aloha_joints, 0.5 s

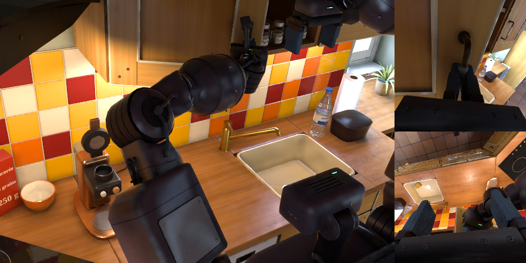R joints 166 59 -117 78 -26 115 -133, 356 -156 819, 0 0 -100, 0 100 0, 94. L joints 134 38 -94 94 33 -37 -75, 580 -171 721, 79 -61 2, -61 -79 0, 8. Torso joints 351. Camera -264 538 1154, 69 -47 -55, -51 -85 8
[2.331, 0.671, -1.646, 1.635, 0.583, -0.651, -1.310, 0.09, 2.892, 1.032, -2.042, 1.363, -0.448, 2.010, -2.314, 1.00, 0.351]

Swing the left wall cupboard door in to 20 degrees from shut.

[2.339, 0.502, -1.700, 1.387, 0.682, -0.715, -1.365, 0.49, 2.891, 1.030, -2.042, 1.362, -0.447, 2.010, -2.314, 1.00, 0.351]
